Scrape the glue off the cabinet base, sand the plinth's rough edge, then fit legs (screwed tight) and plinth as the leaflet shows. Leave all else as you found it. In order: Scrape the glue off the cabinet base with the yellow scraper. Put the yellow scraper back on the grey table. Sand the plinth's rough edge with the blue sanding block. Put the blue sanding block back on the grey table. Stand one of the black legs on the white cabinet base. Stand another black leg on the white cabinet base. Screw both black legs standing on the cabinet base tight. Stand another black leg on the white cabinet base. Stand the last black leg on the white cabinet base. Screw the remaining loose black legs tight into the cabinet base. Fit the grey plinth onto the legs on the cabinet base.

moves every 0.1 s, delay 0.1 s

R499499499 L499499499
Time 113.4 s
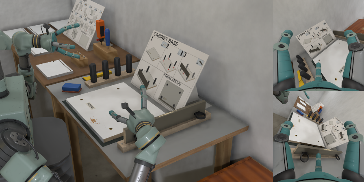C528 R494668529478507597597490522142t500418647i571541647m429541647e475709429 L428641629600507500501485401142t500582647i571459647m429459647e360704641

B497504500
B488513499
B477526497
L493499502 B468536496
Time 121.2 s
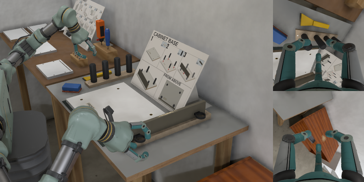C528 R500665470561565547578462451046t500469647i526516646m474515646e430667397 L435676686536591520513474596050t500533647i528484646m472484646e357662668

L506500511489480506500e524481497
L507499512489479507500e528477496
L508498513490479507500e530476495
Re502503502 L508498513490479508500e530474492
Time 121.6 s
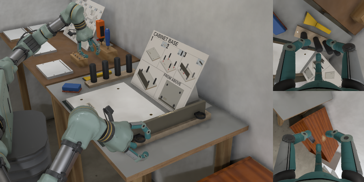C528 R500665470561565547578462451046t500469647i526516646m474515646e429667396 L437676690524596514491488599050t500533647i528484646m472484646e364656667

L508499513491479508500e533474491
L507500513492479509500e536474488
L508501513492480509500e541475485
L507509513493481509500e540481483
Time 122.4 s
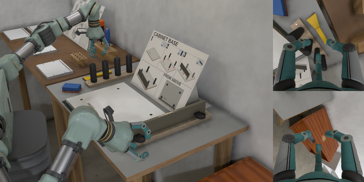C528 R500665470561565547578462451046t500469647i526516646m474515646e429667396 L442682698501600501450500586050t500533647i528484646m472484646e386643659

L498549500
L498537499
L499525499
L499513499
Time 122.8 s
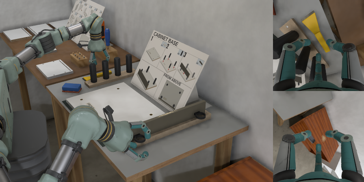C528 R500665470561565547578462451046t500469647i526516646m474515646e429667396 L442700699500600500448500585050t500533647i528484646m472484646e383653662

hold
hold
hold
hold
hold
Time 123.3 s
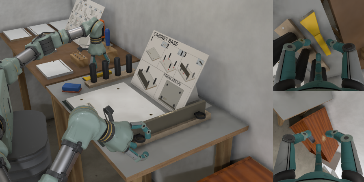C528 R500665470561565547578462451046t500469647i526516646m474515646e429667396 L442703699500600500448500585050t500533647i528484646m472484646e382655662

hold
L500509499
L500518499500501501500
L500524499
L500521500t500495499i497502500m503502500
L499514500t500487499i490506500m510506500
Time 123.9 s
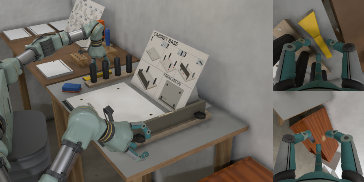C528 R500665470561565547578462451046t500469647i526516646m474515646e429667396 L442708698500600500448500586050t500533647i528484646m472484646e382657662

L499507499t500487500i490506500m510506500
Lt500488500i490506500m510506500
L499500499t500499500i499501500m505504500
L499501499t500491495i490507494m510507494
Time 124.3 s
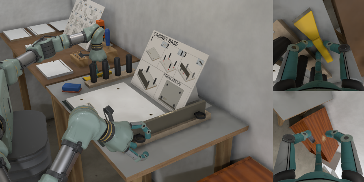C528 R500665470561564547578462451046t500469647i526516646m474515646e429667396 L442712699499600500448499586032t500523648i520487647m480487647e382659662

Lt500482490i480514487m520514487
L499501499t500475486i474517482m525517481
Lt500477488m522516484
Li484515488m516515488
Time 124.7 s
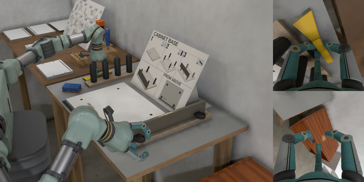C528 R500665470561565547578462451046t500469647i526516646m474515646e429667396 L442713699499600500448499586019t500523646i509489642m491489642e382660662

Li488515490m512515490
hold
hold
L499488499
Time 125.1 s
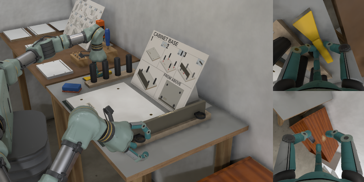C528 R500665470561564547578462451046t500469647i526516646m474515646e429667396 L442713699499600500448499586016t500523646i506489641m494489641e382660662

L499474499
L499455499
L499441499
L500432497
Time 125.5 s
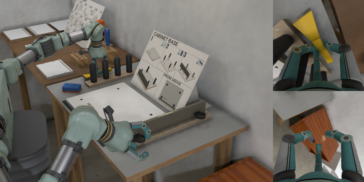C528 R500665470561565547578462451046t500469647i526516646m474515646e429667396 L443706699499600500448500586016t500523646i506489641m494489641e383656662

L500430493499502499500
L502442478497507495500
L504459461495512492500
L506478447493516489500
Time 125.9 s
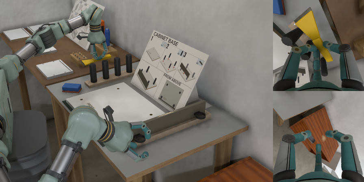C528 R500665470561564547578462451046t500469647i526516646m474515646e429667396 L443684696501600499451502587015t500522646i506489641m494489641e385643660

L506490440492518488500
L507497438492520487500
L508500436491520487500
L508501436491520486500
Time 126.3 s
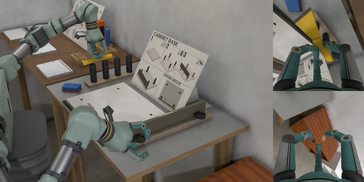C528 R500665470561564547578462451046t500469647i526516646m474515646e429667396 L445679678513599489470514594015t500522646i506489641m494489641e375646664

L508501436491520486500
L508500437492519486500
L508500437492519486500
L509500437493519485500
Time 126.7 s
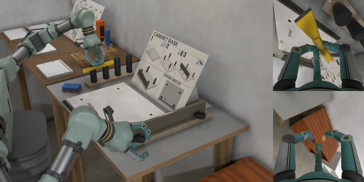C528 R500665470561565547578462451046t500469647i526516646m474515646e430667396 L448680656524594476495526596015t500522646i506489641m494489641e370653666

L508501437493519484500
L508501437494518484500
L508500437494517483500
L509500437495516483500
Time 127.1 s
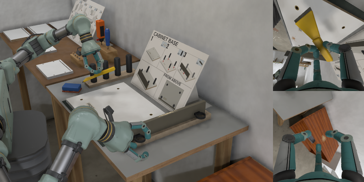C528 R500665470561565547578462451046t500469647i526516646m474515646e430667396 L450680635532587463521532592015t500522646i506489641m494489641e369660666

L509500437495516482500
L508501437496516481500
L508501437496516480500e511518496
L508501437496515480500
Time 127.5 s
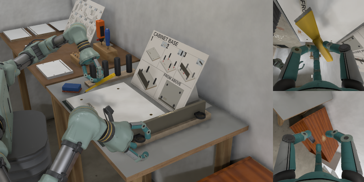C528 R500665470561565547578462451046t500469647i526516646m474515646e430667396 L453680613541577451544530585015t500522646i506489641m494489641e371666666

L508500437497514480500
L508500437497514479500
L508500437497514479500
L508501438497514479500
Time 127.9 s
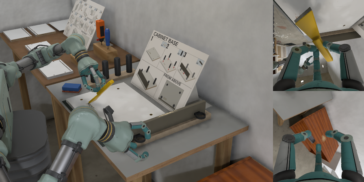C528 R500665470561564547578462451046t500469647i526516646m474515646e429667396 L456680591548565441564521574015t500522646i506489641m494489641e376673664

L508501438497513479500
L508501443498512480500
L507502449498511483500
L505505461498508488500
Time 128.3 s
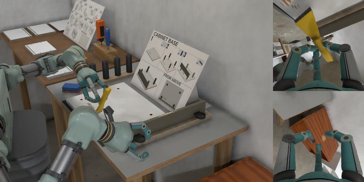C528 R500665470561565547578462451046t500469647i526516646m474515646e429667396 L459681570552550431578506562015t500522646i506489641m494489641e386682658

L503509471499505493500
L501513481499502496500
L500513487
L499510493
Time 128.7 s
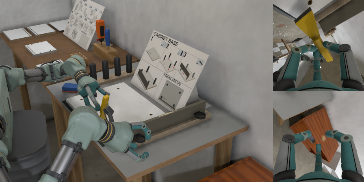C528 R500665470561564547578462451046t500469647i526516646m474515646e429667396 L460683558551543426583498556015t500522646i506489641m494489641e392688653

hold
L499501499
hold
hold
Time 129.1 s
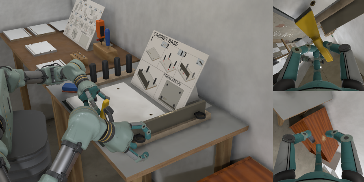C528 R500665470561564547578462451046t500469647i526516646m474515646e429667396 L460686556552542426583498556016t500522646i506489641m494489641e392691652

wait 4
L499499502
hold
hold
hold
L498498500
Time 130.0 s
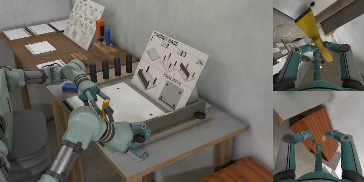C528 R500665470561564547578462451046t500469647i526516646m474515646e429667396 L460686557552543426583498556016t500522646i506489641m494489641e392691652

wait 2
L499501503500506503500
L499503505499512505500
L500504507497516507500
L500504507496516507500
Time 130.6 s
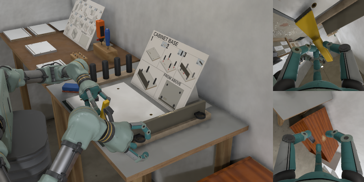C528 R500665470561564547578462451046t500469647i526516646m474515646e429667396 L460687557544544422587501550016t500522646i506489641m494489641e392690652

L499505506497512505500
L497506504
L496505503
L496502503
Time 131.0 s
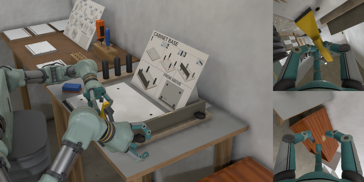C528 R500665470561564547578462451046t500469647i526516646m474515646e429667396 L460689559531544416592508538016t500522646i506489641m494489641e393690652

L496500505
L494500507
L490500513
L486499519
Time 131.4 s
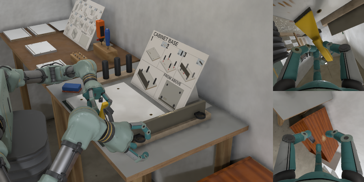C528 R500665470561564547578462451046t500469647i526516646m474515646e429667396 L459690561531544416592508538016t500522646i505488641m494489641e391690653

L483499524
L482499527
L481499527
L481499527
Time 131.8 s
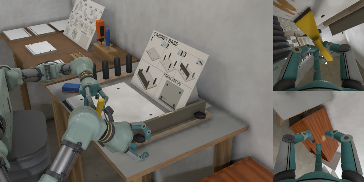C528 R500665470561564547578462451046t500469647i526516646m474515646e429667396 L454690569531544416592508538016t500522646i505488641m494489641e384689657

L481500527
L481499527
L481500527
L482498526
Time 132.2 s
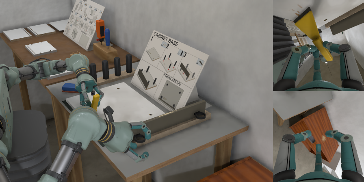C528 R500665470561564547578462451046t500469647i526516646m474515646e429667396 L448690578531544416592508538016t500522646i505488641m494489641e374687661

L484495524
L488490521
L503488520
L520487520
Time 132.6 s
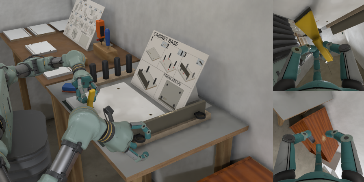C528 R500665470561564547578462451046t500469647i526516646m474515646e429667396 L443688586531544416592508538016t500522646i506488641m494489641e365684664

L539488523
L550489524
L551491523
L543492519
